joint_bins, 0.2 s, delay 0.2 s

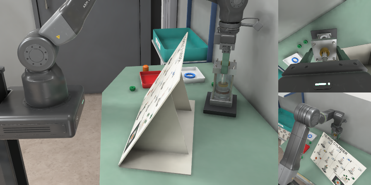R joints -7 49 60 0 70 -155, 683 7 158, 0 0 -100, -32 -95 0, 76. Torso joints 502. Base. Camera 373 -956 531, 1 90 -44, 100 -2 -2

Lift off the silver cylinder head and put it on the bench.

128 123 122 128 139 128 152 128 128 128 128
